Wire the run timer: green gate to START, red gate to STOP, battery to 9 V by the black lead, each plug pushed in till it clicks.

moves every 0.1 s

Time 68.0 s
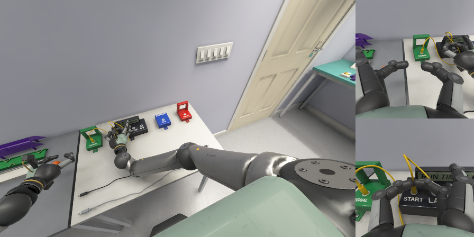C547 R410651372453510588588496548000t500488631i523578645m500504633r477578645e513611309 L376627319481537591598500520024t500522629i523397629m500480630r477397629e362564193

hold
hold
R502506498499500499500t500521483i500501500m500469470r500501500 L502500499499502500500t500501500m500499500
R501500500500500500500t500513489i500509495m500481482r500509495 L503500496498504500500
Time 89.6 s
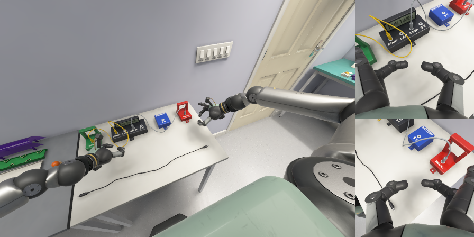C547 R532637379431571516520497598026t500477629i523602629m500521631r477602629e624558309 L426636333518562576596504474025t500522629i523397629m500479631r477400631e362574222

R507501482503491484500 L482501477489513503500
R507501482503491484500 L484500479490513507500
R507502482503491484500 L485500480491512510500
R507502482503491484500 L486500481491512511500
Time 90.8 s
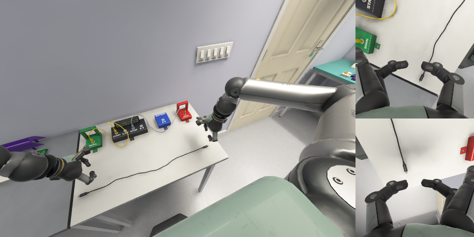C547 R542643357489599512473486595026t500477629i523602629m500521631r477602629e615557321 L407639307513593534563518425025t500522629i523397629m500479631r477400631e360560221

R503516489503492484500e471502525 L487500481491512512500
R501519492503493487500e474499522 L487501481492512512500
R501523495502496491500e478501517 L487502480492512511500
R501524497501498495500e486505510 L488503480491511511500e501491514
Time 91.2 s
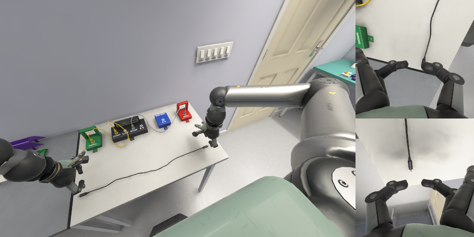C547 R543652354507599515461489592026t500477629i523602629m500521631r477602629e605557329 L401640298501598521545518413025t500522629i523397629m500479631r477400631e360558225

R500521498e492505506 L489505482491511512500e502487518
R501515499 L490510484492512512500e503488519
L491515485492512511500e505493521
L492522488494508508500e505495519
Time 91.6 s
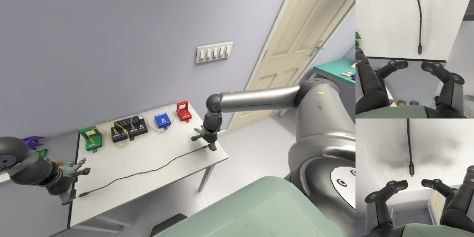C547 R543658353509598516460489591026t500477629i523602629m500521631r477602629e602558331 L396645291487599510527513404025t500522629i523397629m500479631r477400631e361553232

L494529491497504504500e504501512
R500499499 L497529495e503507507
L499524497
L500515498
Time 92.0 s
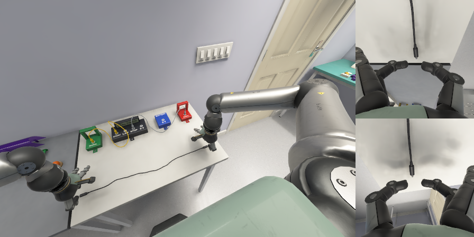C547 R543659353509598516460489591026t500477629i523602629m500521631r477602629e603559331 L395657289484598507523510403025t500522629i523397629m500479631r477400631e362555235

hold
L501500499
hold
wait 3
R501500499 L501500499
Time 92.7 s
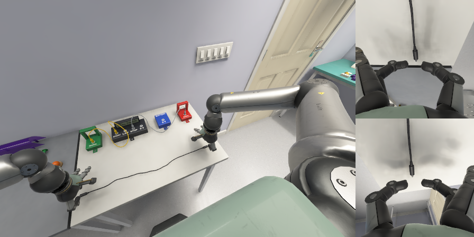C547 R543659353509598516460489591026t500477629i523602629m500521631r477602629e603559330 L395658289484598507523511403025t500522629i523397629m500479631r477400631e362556235

hold
hold
hold
R499502499 L501503500500498500500
R497508498500501500500 L503508502500495501500
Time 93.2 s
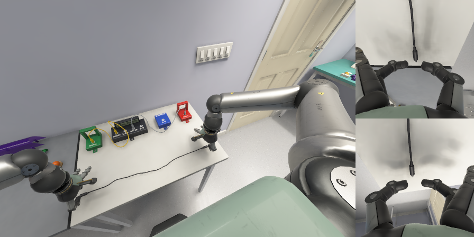C547 R543659353508598516460489591026t500477629i523602629m500521631r477602629e602559331 L395659289484599507524511404025t500522629i523397629m500479631r477400631e362557236

R496513498499502500500 L505511503500493501500
R496516498 L506514504500492500500
R496517497500502501500 L506515503500492500500
R497517496 L506515502501493500500
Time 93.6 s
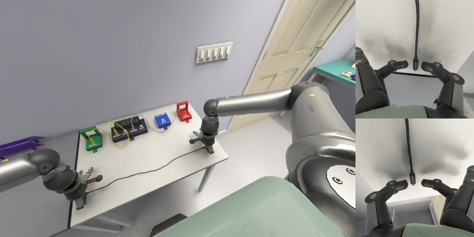C547 R542666353509599514463490592026t500477629i523602629m500521631r477602629e600562332 L397665291483598505535510407025t500522629i523397629m500479631r477400631e365560242

R497515497500501500500 L505513501501495500500
R498512499 L502511500
R498510500t500503502m500497500 Lt500497502m500503500r500498498
R498505500m500495500 L501505501t500497504m500505501
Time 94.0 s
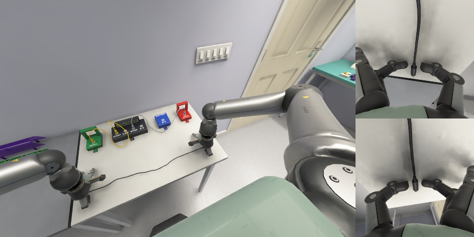C547 R541670353509599514464490593024t500479625i523602629m500521630r477602629e597565334 L398668292483598505539511409023t500520625i523397629m500479630r477400631e365563245

R498503500 L501503502m500504501
R498502501t500501504m500496501 Lm500504501
Rt500501503m500496500 L500503500t500499503m500504500
R499502500t500501503m500496501 L500502500m500504501
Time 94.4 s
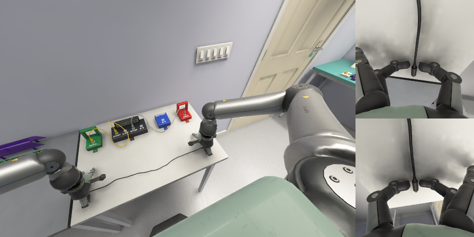C547 R540669352509599514464491593016t500482626i523602629m500516630r477602629e598564333 L398668292483599504539511409015t500516626i523397629m500484630r477400632e365562244

R499501500t500502502m500495500 L500501500t500499503m500505501
Rm500495500 Lt500499503m500505501
Rt500502502m500495500 Lt500498502m500505500
R500501500t500503502m500495500 Lt500497502m500505500
